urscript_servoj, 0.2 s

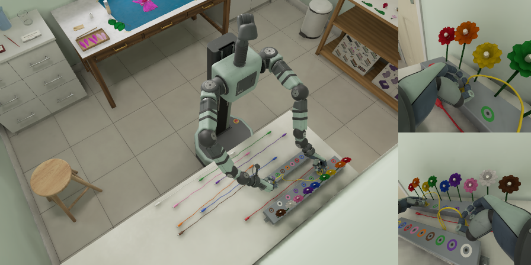R joints 95 43 39 73 -25 -18 -10, 628 -179 103, 1 86 -51, 100 0 1, 0, tips 14 30 90, 16 44 92, 5 37 55, -9 35 49. L joints 94 -4 28 59 30 33 72, 731 89 56, 73 -46 -50, -50 -86 7, 0, tips 16 -31 90, 17 -45 92, 6 -38 53, -8 -36 47. Torso joints 682. Base. Camera 851 -800 1570, -43 27 -86, 58 82 -3
servoj([1.6528, 0.7482, 0.6894, 1.2723, -0.4411, -0.3178, -0.1818]) # right
rq_move(255) # right
set_thumb([0.014, 0.030, 0.090]) # right
set_index([0.016, 0.044, 0.092]) # right
set_middle([0.005, 0.037, 0.055]) # right
set_ring([-0.009, 0.035, 0.049]) # right
servoj([1.6380, -0.0736, 0.4852, 1.0236, 0.5215, 0.5709, 1.2556]) # left
rq_move(255) # left
set_thumb([0.016, -0.031, 0.090]) # left
set_index([0.017, -0.045, 0.092]) # left
set_middle([0.006, -0.038, 0.053]) # left
set_ring([-0.008, -0.036, 0.047]) # left
set_torso([0.682])
set_base([0.000, 0.000, 0.0000])

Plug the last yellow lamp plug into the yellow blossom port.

servoj([1.6563, 0.7506, 0.6879, 1.2760, -0.4403, -0.3171, -0.1828]) # right
set_thumb([0.015, 0.034, 0.089]) # right
set_index([0.016, 0.040, 0.090]) # right
set_middle([0.005, 0.037, 0.056]) # right
set_ring([-0.009, 0.035, 0.048]) # right
servoj([1.6309, -0.0750, 0.4849, 1.0151, 0.5178, 0.5642, 1.2527]) # left
set_thumb([0.016, -0.038, 0.088]) # left
set_index([0.018, -0.038, 0.088]) # left
set_ring([-0.008, -0.036, 0.048]) # left
set_base([0.000, 0.000, 0.0002])
